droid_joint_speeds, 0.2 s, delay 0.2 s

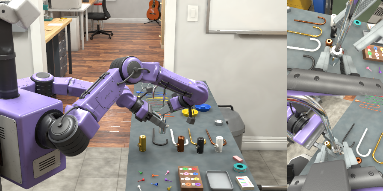R joints 126 2 -23 67 -137 97 34, 651 -224 208, 21 77 -60, 96 -27 -1, 40. L joints 91 -2 79 57 79 32 3, 653 -202 143, 48 -66 -58, -81 -58 -1, 29. Torso joints 698. Camera -674 -1044 814, 77 55 -33, 58 -81 1

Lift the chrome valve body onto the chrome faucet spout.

[0.05, 0.22, -0.12, -0.12, -0.28, 0.27, -0.13, 0.58, 0.04, -0.12, -0.22, 0.30, -1.40, 0.57, 1.72, 1.00, 0.000]
